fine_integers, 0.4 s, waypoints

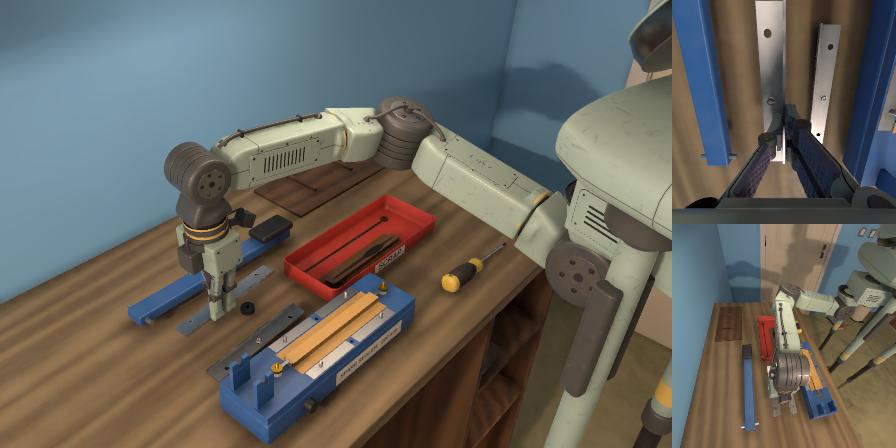R 533 470 70, 2 -8 -100, -96 -29 0, 2. Base. Camera -232 771 793, 68 -46 -57, -53 -84 4
53307,47000,6951,24817,-18419,1024,199,0,0,0

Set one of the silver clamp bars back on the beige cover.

50606,44782,11675,24907,-18494,899,0,19,-13,0
